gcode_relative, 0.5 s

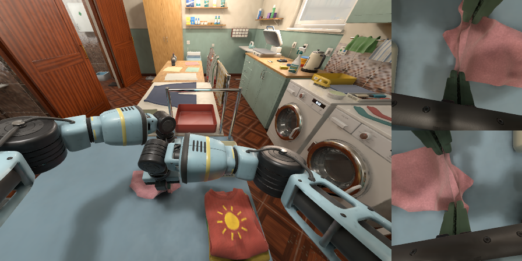R 443 110 871, 13 0 -99, 5 -100 1, 2. L 544 114 869, -14 -1 -99, -4 100 -1, 2. Base. Head 0 39. Camera 187 0 1349, 78 0 -63, 0 -100 0

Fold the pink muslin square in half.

T1 G91 G1 X2.6 Y-15.8 Z-25.1 A-0.1 B-0.1 C0.0 S17.2
T2 G91 G1 X9.1 Y-14.3 Z-41.8 A0.0 B0.0 C0.0 S4.2
